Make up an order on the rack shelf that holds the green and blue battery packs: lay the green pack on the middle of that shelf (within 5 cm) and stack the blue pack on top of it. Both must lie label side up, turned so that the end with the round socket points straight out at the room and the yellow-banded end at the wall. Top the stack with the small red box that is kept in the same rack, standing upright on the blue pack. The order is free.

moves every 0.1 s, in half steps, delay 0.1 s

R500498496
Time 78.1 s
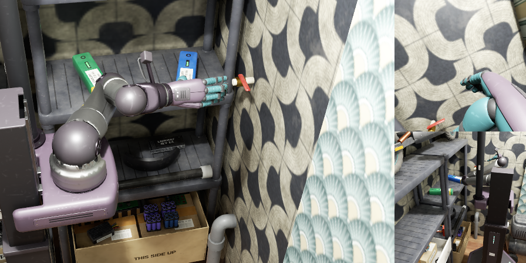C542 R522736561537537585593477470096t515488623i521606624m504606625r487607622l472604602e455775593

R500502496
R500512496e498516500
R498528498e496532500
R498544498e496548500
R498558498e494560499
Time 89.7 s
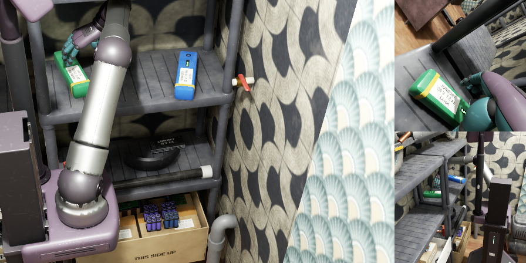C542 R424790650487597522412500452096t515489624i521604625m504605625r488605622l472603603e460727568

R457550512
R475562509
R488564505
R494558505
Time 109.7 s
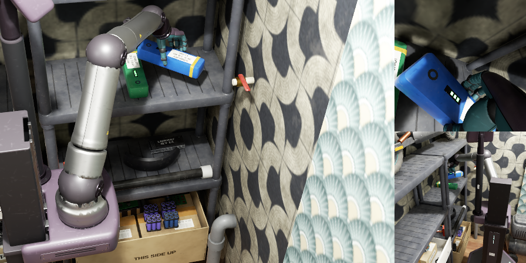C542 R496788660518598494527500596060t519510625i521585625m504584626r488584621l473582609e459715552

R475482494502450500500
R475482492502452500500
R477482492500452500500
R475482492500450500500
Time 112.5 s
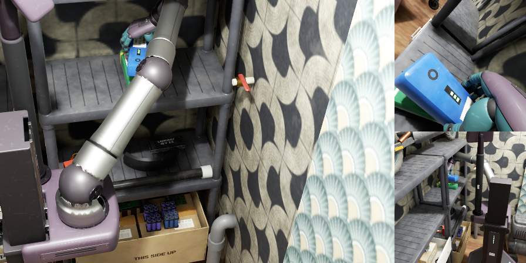C542 R470785659498598518401500488060t519510625i521585625m504584626r488584621l473582609e488741568

R477504494502476500500
R479512494500484500500t498540490i500478497m499488497r500495500l500499500
R485510493500490500500
R491502495
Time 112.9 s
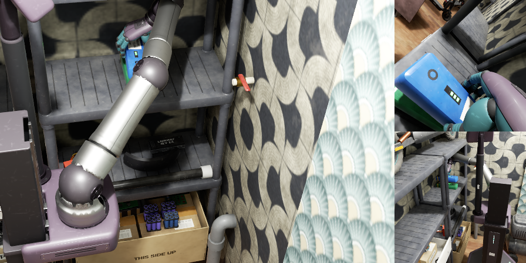C542 R467788659495598518403500474060t518510625i521585625m504584626r487584621l473581609e486745573

hold
hold
hold
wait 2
R497488494
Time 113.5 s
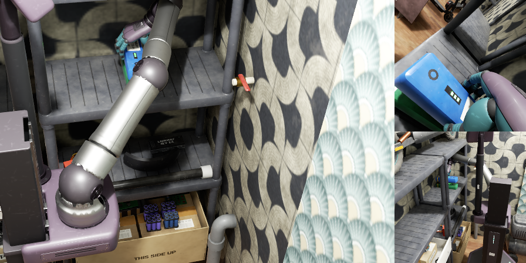C542 R466789659495598518404500473060t518510625i521585625m503584626r487584622l473581609e485746573

hold
hold
R497488494
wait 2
R498496496500498500500
R498506498500494500500
R498514498500492500500
R498518500502492500500
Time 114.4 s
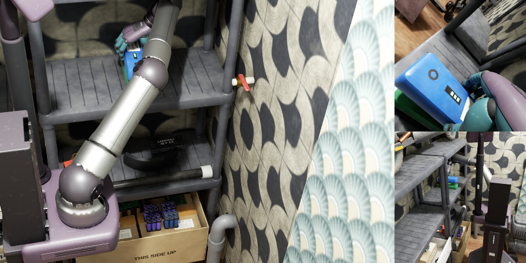C542 R466789659495598517404500472060t518510625i521585625m503584626r487584622l473581609e485746574

R498514498502494500500
R498510496
R497506494
R499504494
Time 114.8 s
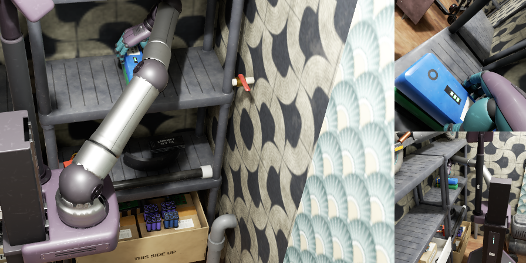C542 R466794660494598518405500468060t518510625i521585625m503584626r487584622l473581609e485748575

hold
hold
hold
hold
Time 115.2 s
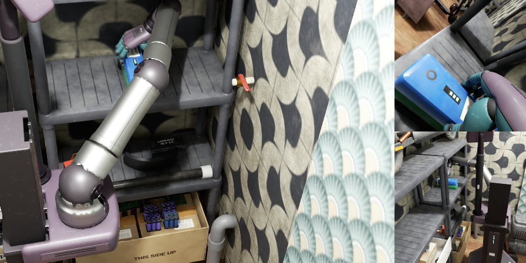C542 R466795659494598518405500468060t518510625i521585625m503584626r487584622l473582609e486748575

hold
R498496496
R498500496
R498502496
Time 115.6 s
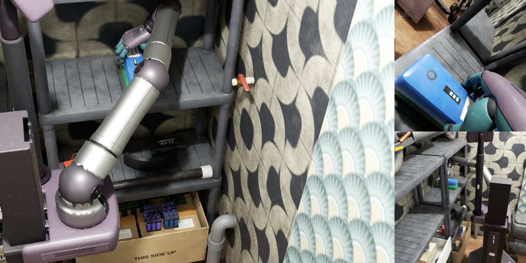C542 R466795659494598518405500468060t518510625i521585625m503584626r487584622l473582609e486748575

R500504496
R500508496
R500490496500500500500
hold
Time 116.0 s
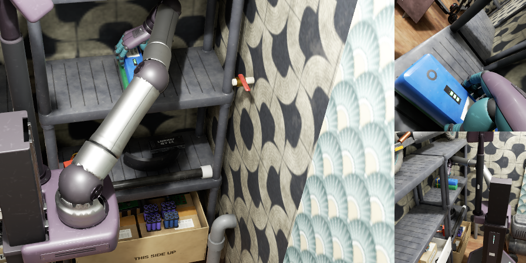C542 R466795659494598519405500468060t517510625i521585625m503585625r487584622l473582609e486748575

hold
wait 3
R500500496498500500500t499530494i500483498m501491498r500496500
Rt499510500i500494500m500497500r500499500l500499500
Rt500499500i500501500m500501500r500501500l500501500
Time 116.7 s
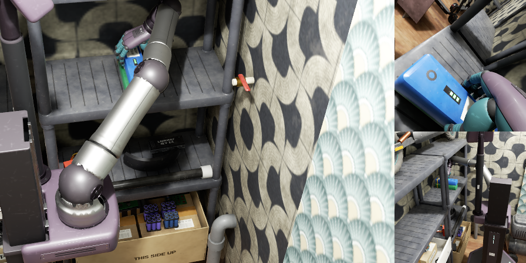C542 R466795659494598519405500468060t517510625i521585625m504585625r487584622l473582609e486748574

R500496496t500497500i500503500m500503500r500503500
Rt500496500i500505500m500505500r500505500l500506500
Rt499483498i500516499m500517499r500514500l499514497
Rt499480497i500519498m500519499r500516500l500517494
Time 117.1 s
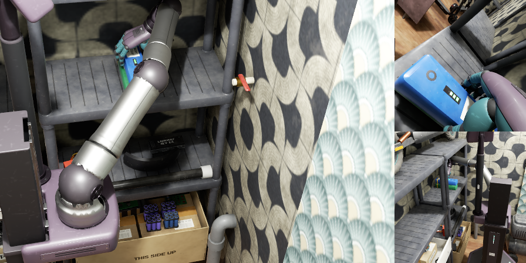C542 R466795659494598518405500468069t517506625i521590626m503589626r487589622l472587609e486748575

Rt498486499i500512499m501512500r501511500
Ri500502500r500507500l500507497
Rr500503500
Rt500502501i500498501m500498500r500501500l499503499
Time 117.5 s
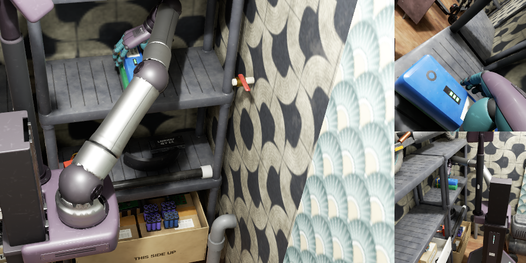C542 R466795659494598518405500468096t515489623i521605625m504605626r487604622l473601604e486748575

R503484488
R509466473
R519452448
R527448425
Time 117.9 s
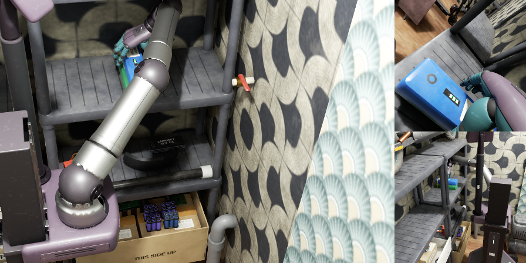C542 R467792657494598518405500468096t515490624i521603625m504603626r487604622l472601604e486747574

R530462400
R532480380
R529510370502500498500
R523534367505498493500
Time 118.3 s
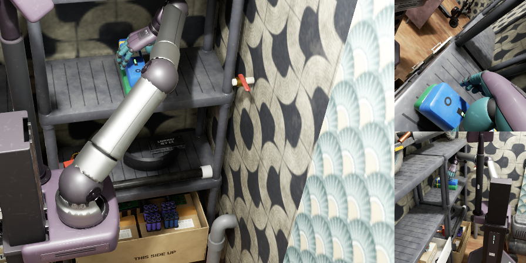C542 R472787641494598518405500468096t515490624i521603625m504603626r487604622l472601604e493736559

R513558374509496487500
R504576381514496482500
R493594392518494480500
R484606403520492480500
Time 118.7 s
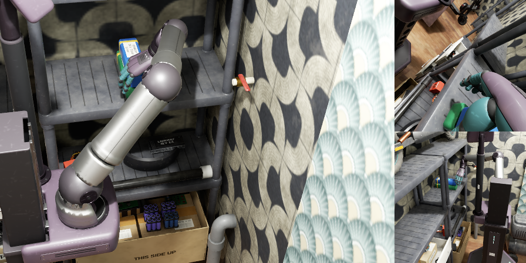C542 R475796622501597524406509467096t515490624i521603625m504603626r487604622l472601604e495724539

R472616418522492482500
R463622433524490483500
R455626448525490489500
R448626463525490493500
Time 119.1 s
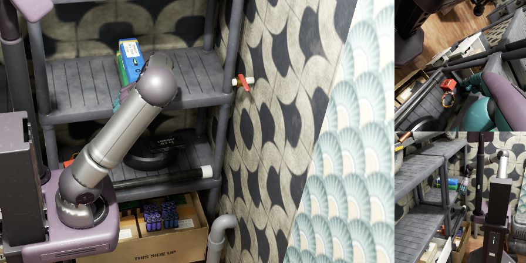C542 R471816609510592537410524465096t515490624i521603625m504603626r487604622l472601604e493718527

R439624478524492500500
R433622489525492506500
R428618501523492510500
R423614510522494516500
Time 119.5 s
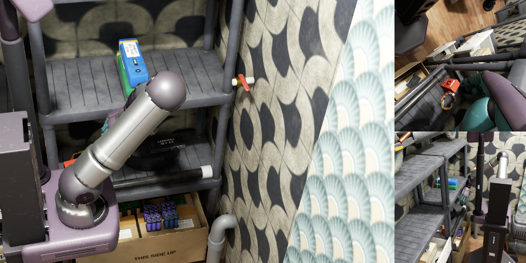C542 R461836607508586550411529464096t515490624i521603625m504603626r487604622l472601604e498723530

R419610518520496520500
R416608525518496522500
R413602531519498524500
R409600535517498526500
